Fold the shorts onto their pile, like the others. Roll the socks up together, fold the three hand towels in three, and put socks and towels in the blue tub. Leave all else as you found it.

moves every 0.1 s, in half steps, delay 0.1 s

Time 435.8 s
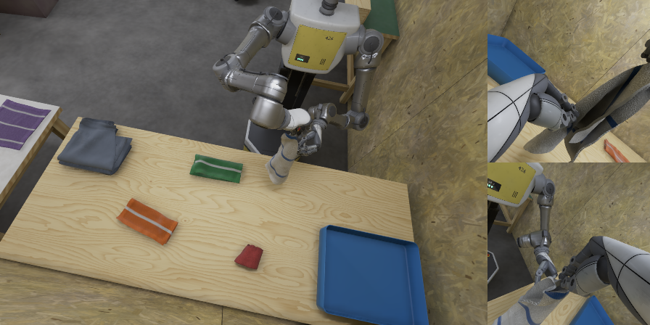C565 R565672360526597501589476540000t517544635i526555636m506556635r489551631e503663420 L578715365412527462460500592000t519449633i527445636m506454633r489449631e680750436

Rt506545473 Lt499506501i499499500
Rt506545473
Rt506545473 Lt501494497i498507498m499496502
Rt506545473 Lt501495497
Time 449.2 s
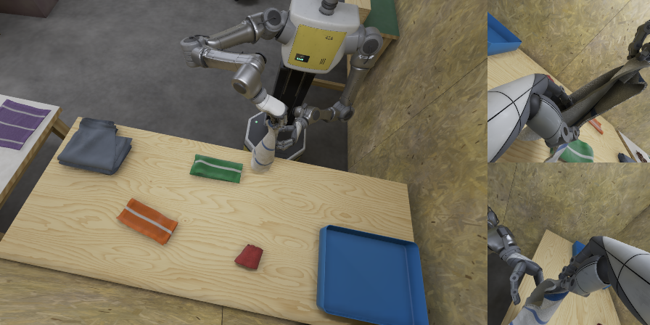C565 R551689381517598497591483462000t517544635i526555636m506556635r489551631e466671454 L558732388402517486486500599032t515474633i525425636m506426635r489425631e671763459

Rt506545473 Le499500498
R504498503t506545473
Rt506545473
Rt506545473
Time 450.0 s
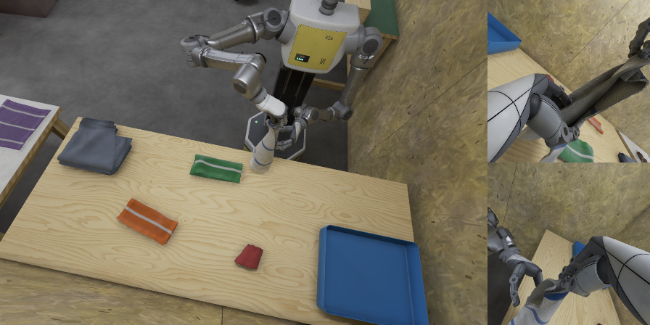C565 R551688381517598497591483462000t517544635i526555636m506556635r489551631e466671454 L557732388402517486486500599032t515474633i525425636m506426635r489425631e670763460

Rt506545473
Rt506545473
Rt506545473
Rt506545473
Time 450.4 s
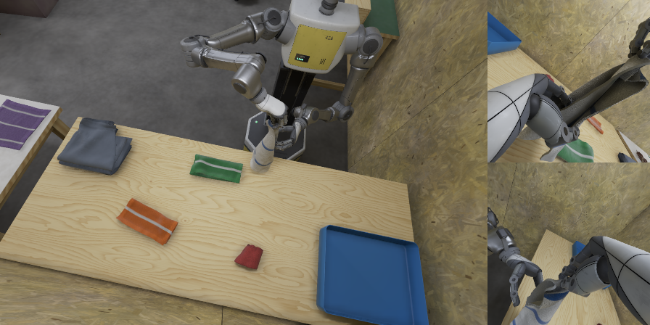C565 R551688381517598497591483462000t517544635i526555636m506556635r489551631e466671454 L557732388402517486486500599032t515474633i525425636m506426635r489425631e670763460

Rt506545473
Rt506545473
Rt506545473
Rt506545473
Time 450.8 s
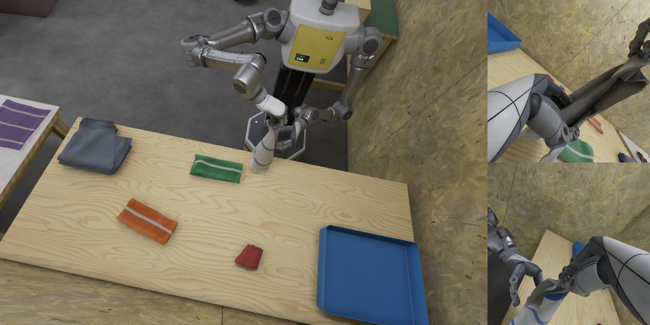C565 R551688381517598497591483462000t517544635i526555636m506556635r489551631e466671454 L557732388402517486486500599032t515474633i525425636m506426635r489425631e670763460

Rt506545473
Rt506545473
Rt506545473 Lt500501500i500503499r500501500
Rt506545473 L503498501t500498500i500506499m500504500r500504500
Rt506545473 L504498498498498501500t500497501i500506500m500505500r500505500
Rt506545473 L505498496i500504500r500505500
Rt506545473 L503498496t500497500i500504500m500505500r500505500
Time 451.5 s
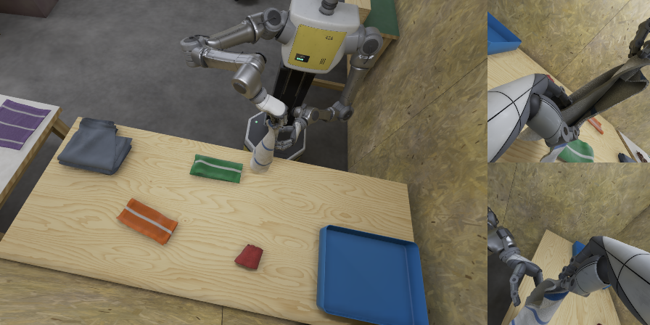C565 R551689381517598497591483462000t517544635i526555636m506556635r489551631e466671454 L557732388403517485485500599026t515472634i525430635m506429635r489429631e670764460

Rt506545473 L503498496t501495500i500505500m500505500r500505500
Rt506545473 Li500505500m500505500r500505500
Rt506545473 L504498498t501496500i500505500m500505500r500505500
Rt506545473 L504498498t501496500i500505500m500505500r500505500
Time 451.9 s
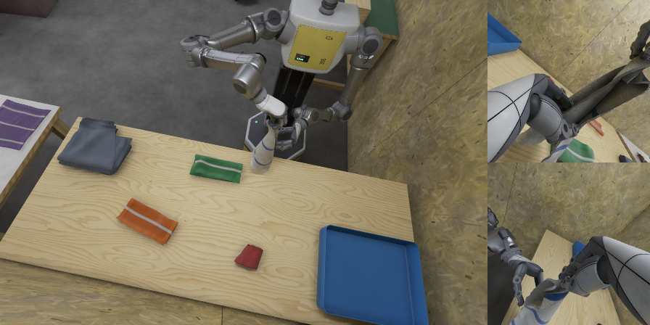C565 R551689381517598497591483462000t517544635i526555636m506556635r489551631e466671454 L558732387403517485485500599016t516468634i525435636m506434635r489434631e670763460

Rt506545473 L503498496t501496500i500505500m500505500r500505500
Rt506545473 L503500496t501496500i500505500m500505500r500505500
Rt506545473 L504500498t501496500i500506500m500505500r500505500
Rt506545473 L504498498t501496500i500506500m500505500r500506500
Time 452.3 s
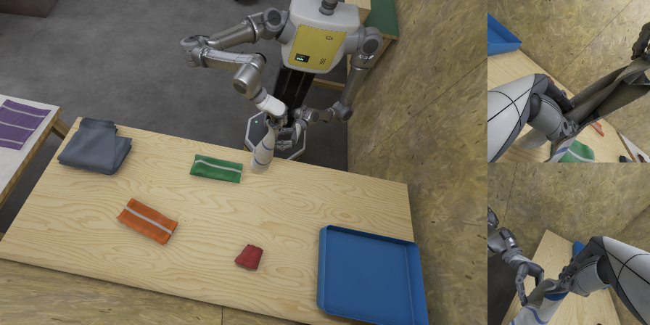C565 R551688381517598497591483462000t517544635i526555636m506556635r489551631e466671454 L558732386403517485485500599006t516463634i525441636m506441635r489441632e670763459

Rt506545473 Lt501496500i500506499m500505500r500506500
Rt506545473 Lt501495500i500505499m500505500r500505500
Rt506545473 Lt501494500m500505500
Rt506545473 Lt501495499i499503499m500502499
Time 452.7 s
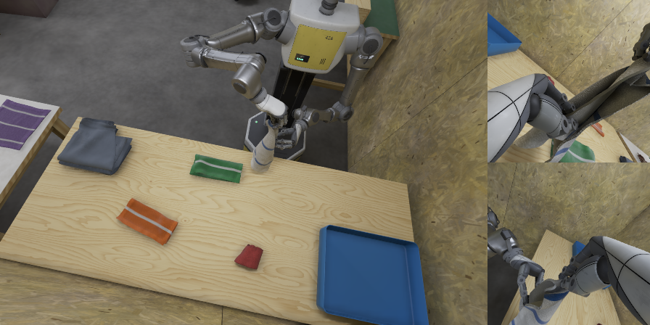C565 R551688381517598497591483462000t517544635i526555636m506556635r489551631e466671454 L558732385403517485485500599000t517461635i526445636m506445636r489447632e670763459

Rt506545473 Lt503476491i496513494m499508495
Rt506545473 Lt505460480i493522489m499514492
Rt506545473 Lt507452472i491527485m499517490
Rt506545473 Lt507454473m500516491
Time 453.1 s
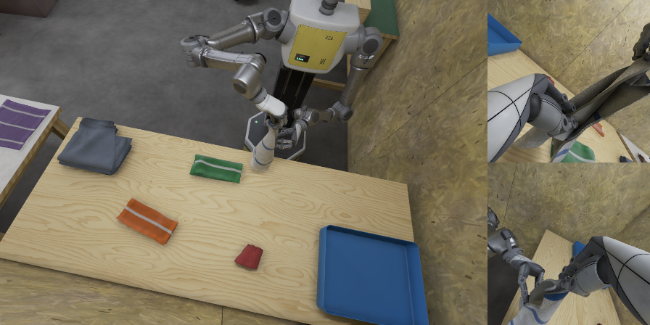C565 R551689381517598497591483462000t517544635i526555636m506556635r489551631e466671454 L558732385403517485485500599000t517459635i527447635m505447636r489449632e670763459

Rt506545473 Lt507454474
Rt506545473 Lt507455474
Rt506545473 L503498501t507455474
Rt506545473 Lt506455473
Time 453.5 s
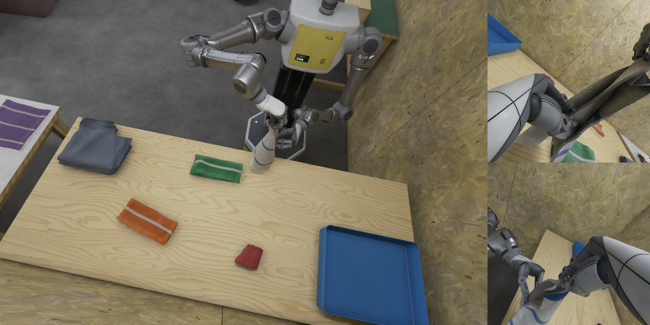C565 R551688381517598497591483462000t517544635i526555636m506556635r489551631e466671454 L558732385403517485485500599000t517458635i526446636m505448635r489449632e670763459

Rt506545473 L504498500499502498500t506455473
R504496505t506545473 L510496498499504494500t506455473
R505492506t506545473 L516492492500506487500t506455473
R504490509t506545473 L523486487500508480500t506455473e549460422
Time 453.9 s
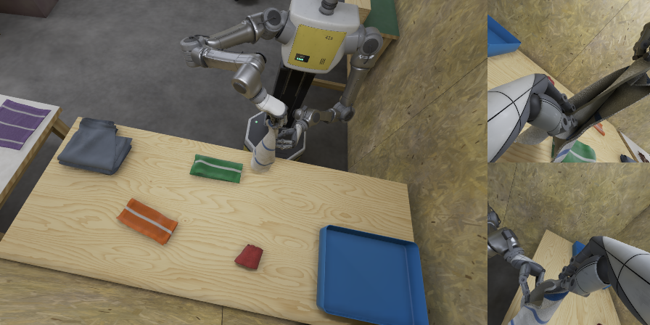C565 R551688381517598497591483462000t517544635i526555636m506556635r489551631e466671454 L559732385403519487486501599000t517458634i526446636m505448635r489449632e672762457

R504490509t506545473 L528480485500512476500t506455474
R504490509t506545473 L533474486500512476500t506456474
R503490507t506545473 L536472487499512474500t506456474
R503490505t506545473 L535472490497512475500t506456474
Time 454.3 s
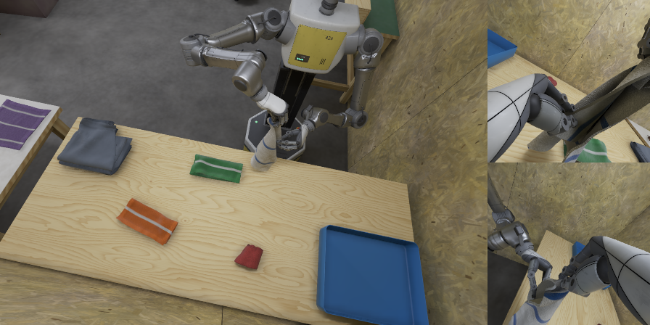C565 R552687383517598497591483462000t517544635i526555636m506556635r489551631e466670454 L564729382406534493494502600000t517457634i526446636m505448635r489449632e683752440

R502490504t506545473 L533470491497512475500t506456474
R501492502t506545473 L532468492496512473500t506456474e546418428
R498492501t506545473 L530468493494512474500t506456474e541414432
R498492501t506545473 L531464494494512474500t506456474
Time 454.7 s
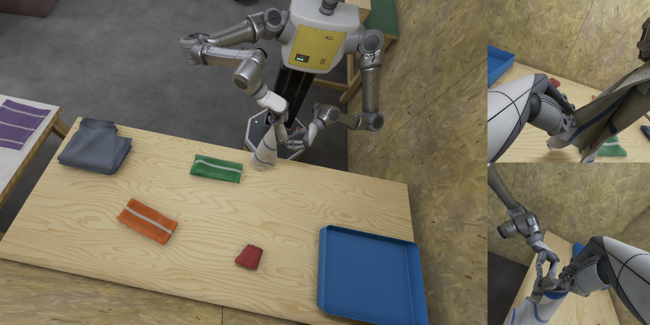C565 R551685383517598497591483462000t517544635i526555636m506556635r489551631e466669454 L571724380414551500503505600000t517457634i526446636m505448635r489449632e693737425

R496492502t506545473 L531460496494512474500t506456474
R496492502t506545473 L533458495494510474500t506456474
R496494502t506545473 L532458494494510474500t506456474
R496494502t506545473 L531458494494512474500t506456474
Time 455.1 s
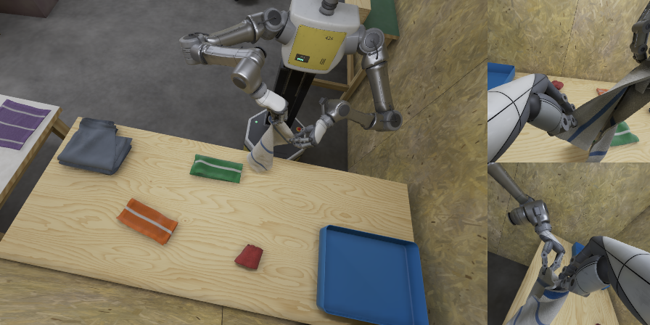C565 R550684383517598497591483462000t517544635i526555636m506556635r489551631e466668455 L579716378427568504513508599000t517457634i526446636m505448635r489449632e702715412

Rt506545473 L529458495495512476500t506456474
R499496503t506545473 L525460497495512476500t506456474
Rt506545473 L523462498494512474500t506456474e510412473
R501498502t506544473 L519464498494512474500t506456474e506414475
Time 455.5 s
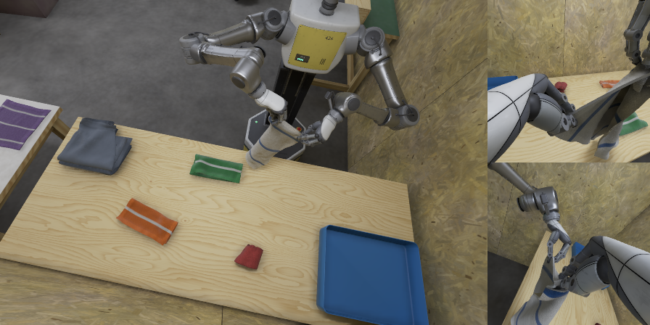C565 R550684383517598497591483462000t517544635i526555636m506556635r489551631e465668455 L584709377439579507522508597000t517457634i526446636m505448635r489449632e705702407

R503500501t506544473 L517466499495512476500t506456474
R504504503t506544473 L517466499495514476500t506456474
R504504503t506544473 L517464499495514476500t506456474
R504506503t506544473 L517466499495512476500t506456474
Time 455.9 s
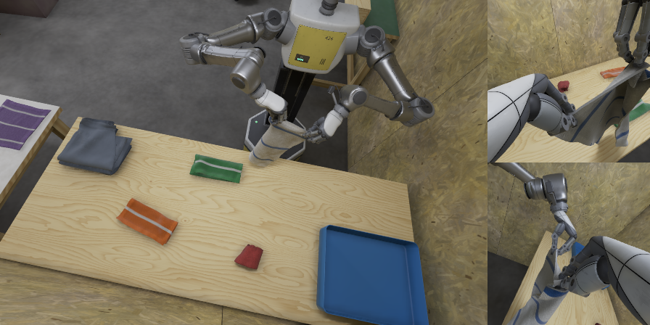C565 R550684382517598497591483462000t517544634i526555636m506556635r489551631e465669455 L588703377455589509532507594000t517457634i526446636m505448635r489449632e705685403

R504508503t506544473 L515466499495512476500t506456474
R505510502t506544473 L515466499494514474500t506456474
R505510502t506544473 L513466500494514474500t506457474
R505512502t506544473 L513468499493514477500t506457474
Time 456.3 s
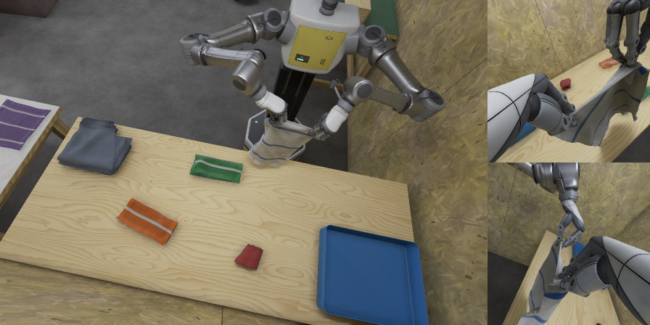C565 R551686382518598497591483462000t517544634i526555636m506556635r489551631e466670455 L592696376473596509542503591000t517456634i526445636m505448635r489449632e703672400

R504512503t506544473 L511470499494512478500t506457474
R504510503t506544473 L509476500496508482500t506457474
R503506501t506544473 L507484501499506487500t506457474
R501504502t506544474 L507492501499504494500t506457474
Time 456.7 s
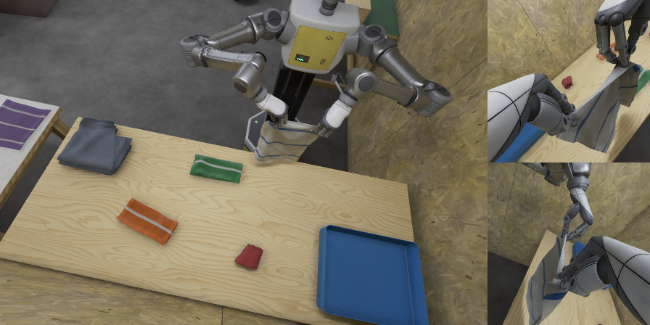C565 R552689382518598497591483462000t518545634i527556636m506556635r489551631e466671454 L594690376490599507550499587000t517456634i526445636m505448635r489449632e699661399

Rt506544474 Lt506457474
Rt506544474 Lt506457474
Rt506544474 Lt506457474
Rt506544474 Lt506457474
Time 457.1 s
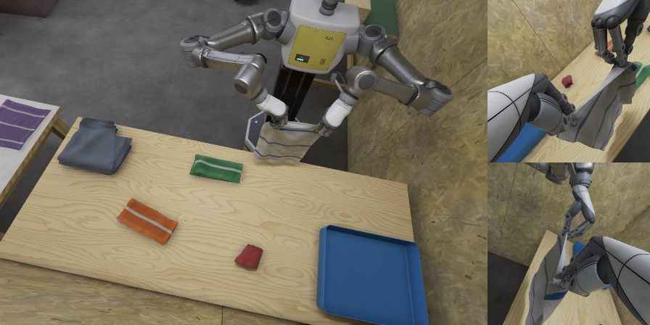C565 R552690382518598498591483462000t518545634i527556636m506557635r489551631e466672454 L594690376492599507551498586000t517456634i526445636m505448635r489449632e699660399

Rt506544474 Lt506457474
Rt506544474 Lt506457474
Rt506544473 Lt506457474
Rt506544473 Lt506457474
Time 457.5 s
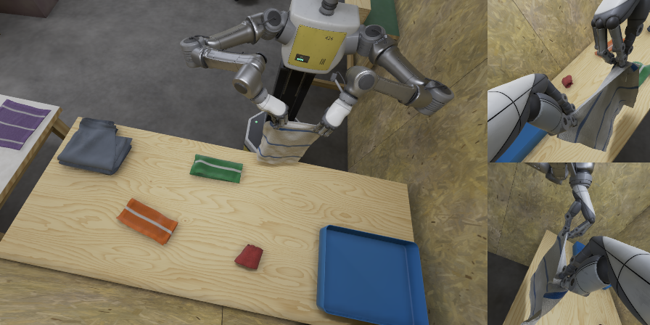C565 R552690382518598497591483462000t518545634i527556636m506557635r489551631e466672454 L594690376492599507551498586000t517456634i526445636m505448635r489449632e699660399

Rt506544473 Lt506457474
Rt506544473 Lt506457474
Rt506544473 Lt506457474
Rt506544473 Lt506457474
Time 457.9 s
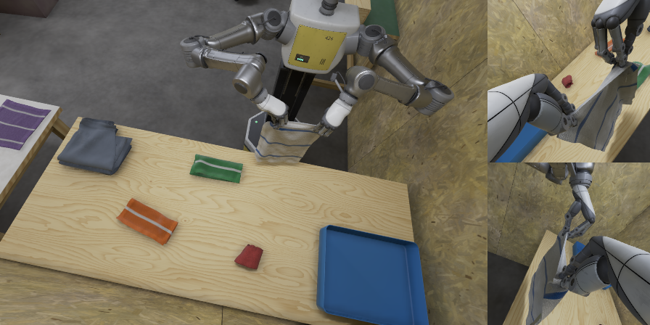C565 R552690382518598497591483462000t518545634i527556636m506557635r489551631e466672454 L594690376492599507551498586000t517456634i526445636m505448635r489449632e699660399

Rt506544473 Lt506457474
Rt506544473 Lt506457474
Rt506544473 Lt506457474
Rt506544473 Lt506457474
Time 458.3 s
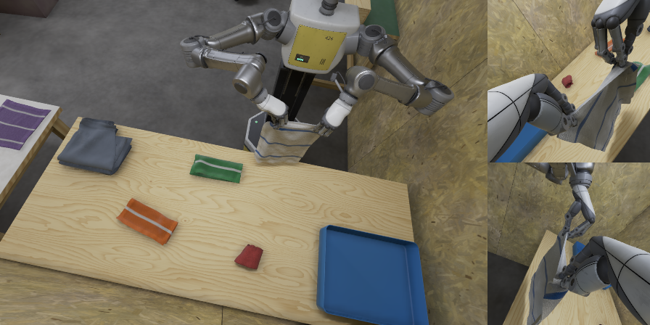C565 R552690382518598497591483462000t518545634i527556636m506557635r489551631e466672454 L594690376492599507551498586000t517456634i526445636m505448635r489449632e699660399

Rt506544473 Lt506457474
Rt506544473 Lt506457474
Rt506544473 Lt506457474
Rt506544473 Lt506457474
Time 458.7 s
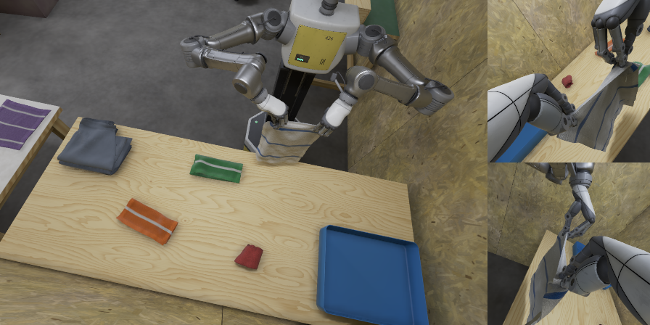C565 R552690382518598497591483462000t518545634i527556636m506557635r489551631e466672454 L594690376492599507551498586000t517456634i526445636m505448635r489449632e699660399

Rt506544473 Lt506457474
Rt506544473 L505498502t506457474
R501498513t506544473 L503500512502500499500t506457474
R505498529499500503500t506544473 L504500527506500499500t506457474
R509502547t506544474 L505504544513498499500t506457474
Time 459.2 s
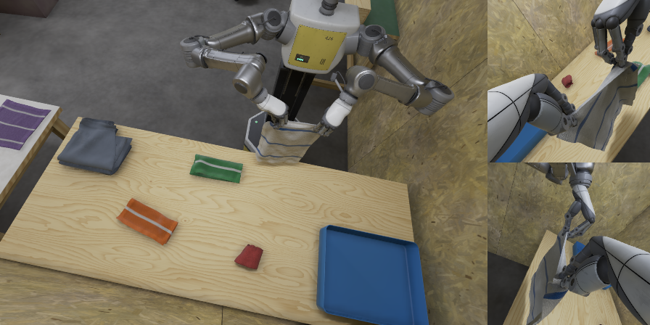C565 R553690384518598497591483462000t518545634i527556636m506557635r489551631e465671456 L594690377493599508551497586000t517456634i526445636m505448635r489449632e699660399

R514506562t506544474e483490530 L506508559519498498500t506457474
R514518567t506544474 L507518563519500498500t506457474
R510530564501500497500t506544474 L509528562516500497500t506457474
R508542554500500496500t506544474 L509542551516500497500t506457474
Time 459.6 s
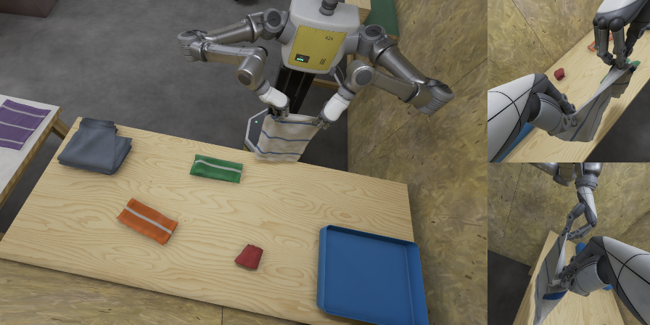C565 R555691394517599497591483462000t518545634i527556636m506557635r489551631e462670461 L595692388494598518551488585000t517456634i526445636m505448635r489449632e699659399

R505552544t506544474 L508552540514500498500t506457474
R504562527501500497500t506544473 L505562524t506457474
R503568512t506544473 L502568510t506457474
R502570504t506544473 L503570501t506457474
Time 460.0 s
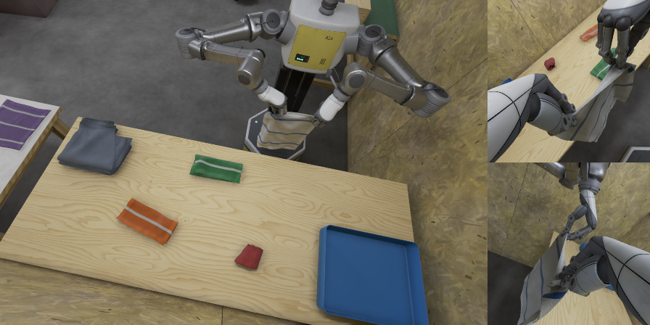C565 R556702403519598497590481461000t518545634i527556636m506557635r489551631e458674469 L596702396496596526550479584000t517456634i526445636m505448635r489449632e700666399

R500568500t506544473 L504570498498500501500t506457474e506546504
R501568497t506544473 L501568497496500502500t506457474
R500568496498500501500t506544473 L501568497495500503500t506457474
R498566486496500502500t506544473 L501566488490500502500t506457474
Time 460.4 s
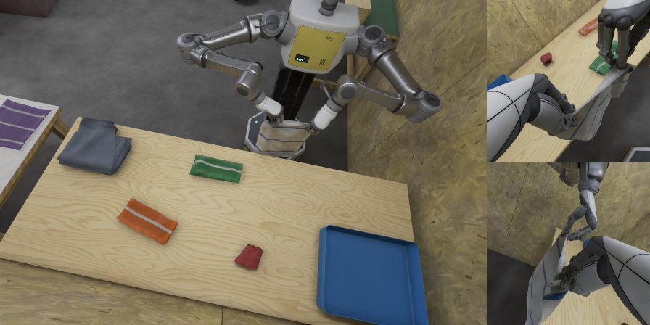C565 R556717402520598497590481461000t518545634i527556636m506557635r489551631e458683471 L596717396496596526550480584000t517456634i526445636m505448635r489449632e701675399

R496562478497500504500t506544473 L499562478484500503500t506457474
R495558467497500504500t506544473 L498558468482500504500t506457474
R495554461495500504500t506544473 L496556460484500503500t506457474
R494550454t506544473 L495552456484500503500t506457474
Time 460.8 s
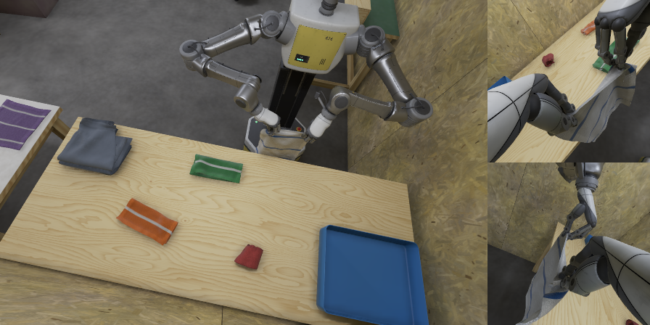C565 R555731397519598496590481462000t518545634i527556636m506557635r489551631e460691469 L596731391494598517550488586000t517456634i526445636m505448635r489449632e701687401

R493546452497500504500t506544473 L496548453484500503500t506457474
R492544451495500504500t506544473 L496546453484500503500t506457474
R492544451t506544473 L495546452484500503500t506457474
R491542449495500503500t506544473e523520474 L495544452481500502500t506457474e494534510
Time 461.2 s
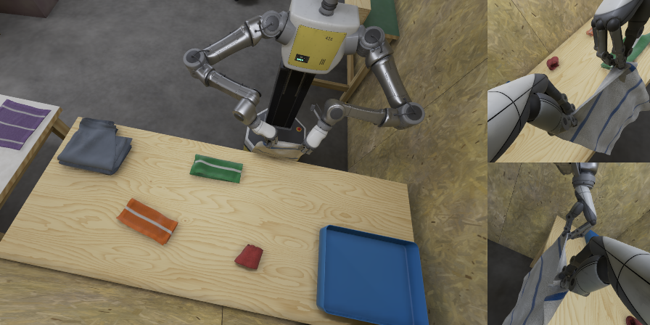C565 R553742387517598494591482463000t518545634i527556636m506557635r489551631e464698464 L594741381492599507551498586000t517456634i526445636m505448635r489449632e701696403

R491540449492502502500t506544473 L497544451478500504500t506457474e494534511
R491540447490502502500t506544473 L496540449476500505500t506457474
R491538447490500502500t506544473 L495542447478500504500t506457474
R491534444490500502500t506544473 L494538445478500504500t506457474
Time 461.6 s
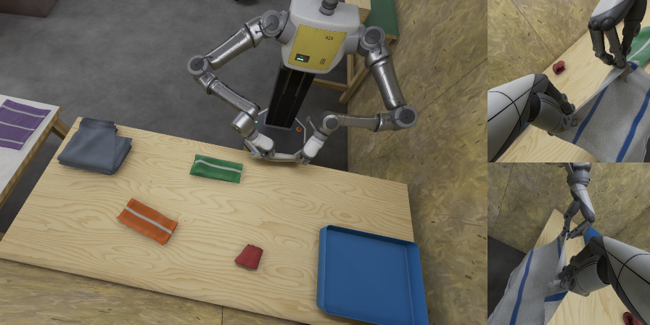C565 R551751376516598490591481463000t518545634i527556636m506557635r489551631e469703459 L593751369491599493551511586000t517456634i526445636m505448635r489449632e699703405

R491534443490500502500t506544473 L494536445476500505500t506457474
R490532441488500503500t506544473 L493532443476500505500t506457474
R490528441488502503500t506544473 L493532443476500505500t506457474e484538512
R489524439490502502500t506544473 L494530441476500505500t506457474e481534511
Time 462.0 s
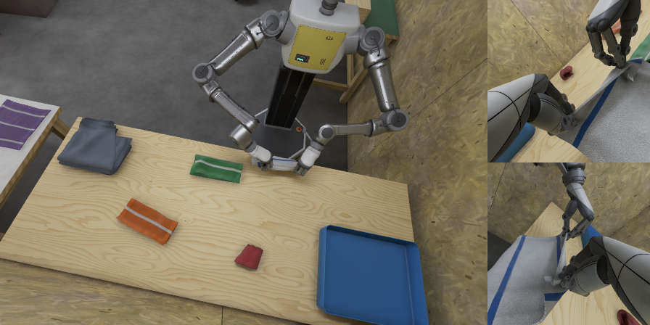C565 R549759363515597483591480465000t518545634i527556636m506557635r489551631e475707454 L590759357488597478550525583000t517456634i526445636m505448635r489449632e697711408

R489522439493500503500t506544473 L494526441478500504500t506457474
R490520436493500503500t506544473 L495524438479500503500t506457474
R490520436490500502500t506544473 L495524438482500504500t506457474
R491512447492502502500t506544473 L495516447484500503500t506457474
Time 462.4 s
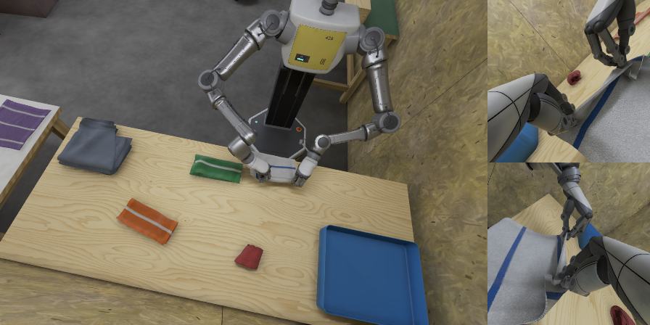C565 R547765350514597478592479466000t518545634i527556636m506557635r489551631e482710447 L589765343486592464550538578000t517456634i526445636m505448635r489449632e692718410

R493506461495502503500t506544473 L497508461486500502500t506457474
R496498478495500503500t506544473 L500502480490500502500t506457474
R498496492t506544473 L503498492t506457474
Rt506544473 Lt506457474
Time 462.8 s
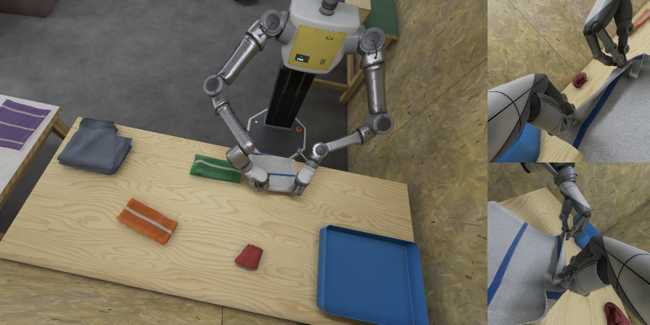C565 R546767340513596474592478467000t518545634i527556636m506557635r489551631e488711442 L587767334485588456549546574000t517456634i526445636m505448635r489449632e688722411

Rt506544473 L503498501t506457474
Rt506544473 Lt506457474
Rt506544473 Lt506457474
Rt506544473 Lt506457474
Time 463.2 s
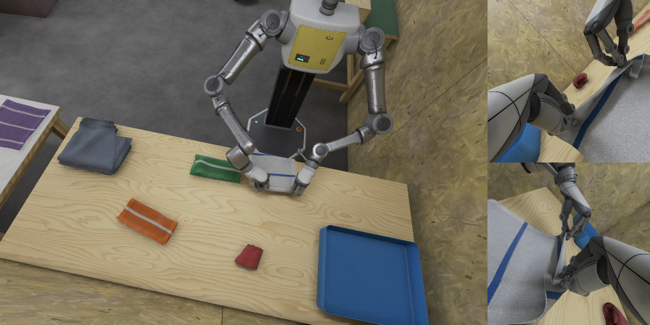C565 R546767340513596474592478467000t518545634i527556636m506557635r489551631e488712442 L587767334484588455549546574000t517456634i526445636m505448635r489449632e688723411

Rt506544473 Lt506457474
Rt506544473 Lt506457474
Rt506544473 Lt506457474
Rt506544473 Lt506457474
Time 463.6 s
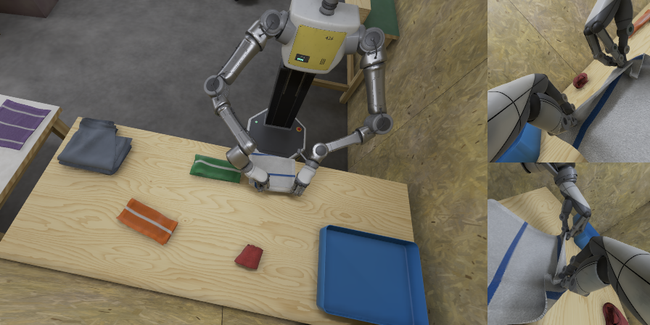C565 R546767340513596474592478467000t518545634i527556636m506557635r489551631e488712442 L587767334484588455549546574000t517456634i526445636m505448635r489449632e688723411

Rt506544473 Lt506457474
Rt506544473 Lt506457474
Rt506544473 Lt506457474
Rt506544473 Lt506457474
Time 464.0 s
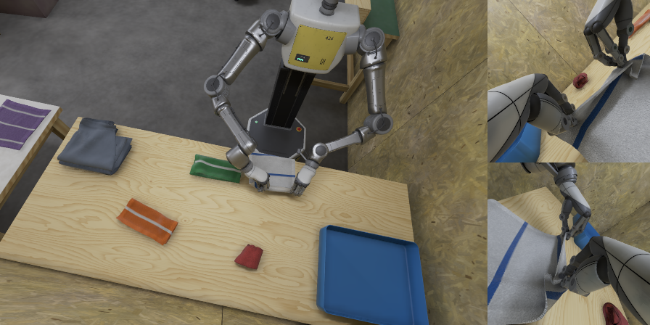C565 R546767340513596474592479467000t518545634i527556636m506557635r489551631e488712442 L587767334484588455549546574000t517456634i526445636m505448635r489449632e688723411

Rt506544473 Lt506457474
Rt506544473 Lt506457474
Rt506544473 Lt506457474
Rt506544473 Lt506457474
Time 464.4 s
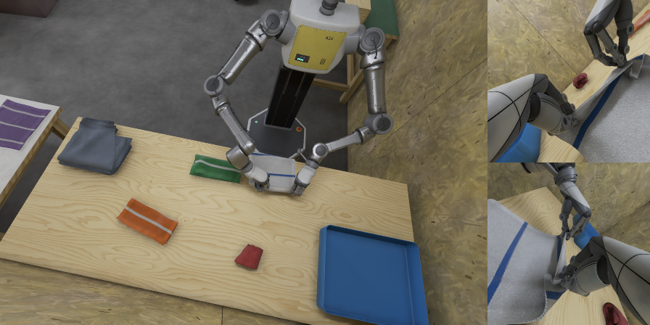C565 R546767340513596474592479467000t518545634i527556636m506557635r489551631e488712442 L587767334484588455549546574000t517456634i526445636m505448635r489449632e688723411

Rt506544473 Lt506457474
Rt506544473 Lt506457474
Rt506544473 Lt506457474
Rt506544473 Lt506457474
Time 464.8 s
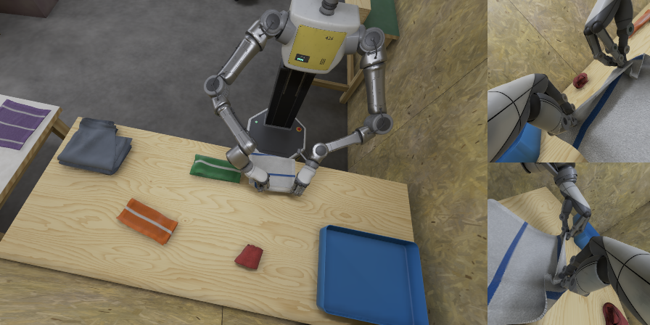C565 R546767340513596474592479467000t518545634i527556636m506557635r489551631e488712442 L587767334484588455549546574000t517456634i526445636m505448635r489449632e688723411

Rt506544473 Lt506457474
Rt506544473 Lt506457474
Rt506544473 Lt506457474
R498496501500502500500t506544473 L502498499t506457474
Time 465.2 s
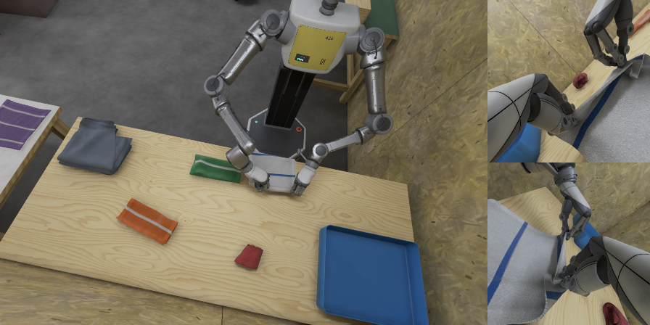C565 R546767340513596474592479467000t518545634i527556636m506557635r489551631e488712442 L587767334484588455549546574000t517456634i526445636m505448635r489449632e688723411

R499496498500504500500t506544473 L501498493497504499500t506457474e497492493
R502496495498506501500t506544473 L502496486497506499500t506457474
R504496489498510501500t506544473 L502496477498510501500t506457474
R505498487498514501500t506544473 L501498469496514502500t506457474
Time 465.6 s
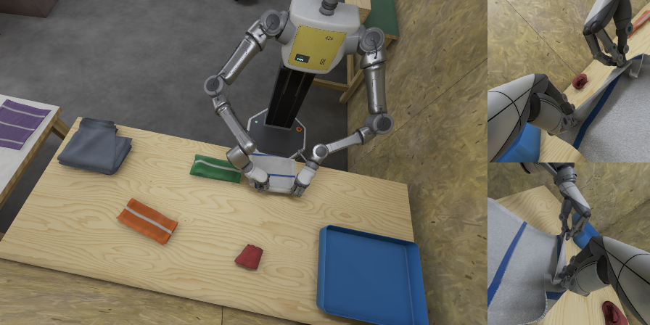C565 R546767339512596473591478465000t518545634i527556636m506557635r489551631e488712442 L587767332484588455551547573000t517456634i526445636m505448635r489449632e688722410

R507498486498516501500t506544473e506498495 L500498467496514502500t506457474
R507498488496516500500t506544473e506500495 L500498467496514502500t506457474
R507496486496514500500t506544473 L498498468496516502500t506457474
R507498488496512500500t506544473 L498498468496514500500t506457474
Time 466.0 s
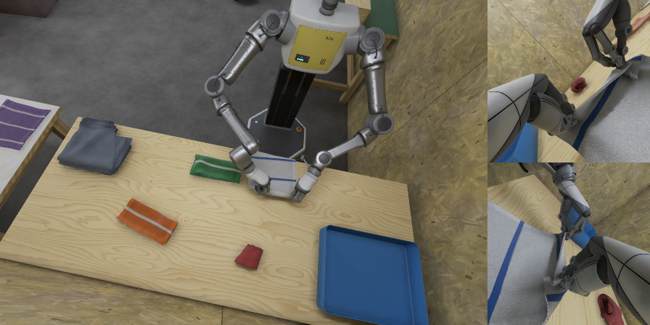C565 R547767336509595471587478455000t518545634i527556636m506557635r489551631e489712441 L586768325479587455557548567000t517456634i526445636m505448635r489449632e686720409

R506498490498512501500t506544473 L499498474497512499500t506457474
R505498496498508501500t506544473 L500496482498508501500t506457474
Rt506544473 Lt506457474
Rt506543473 Lt506457474
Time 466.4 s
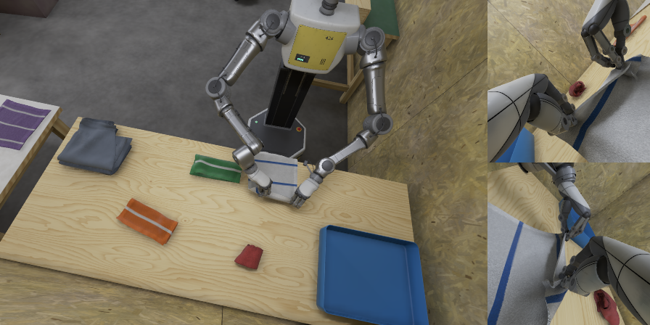C565 R548768333507595469583477449000t518545634i527556636m506557635r489551631e490713441 L586768319475586456562549561000t517456634i526445636m505448635r489449632e684719408

R501496502t506543473 Lt506457474
Rt506543474 L501498502t506457474
Rt506543474 Lt506457474
Rt506543474 Lt506457474
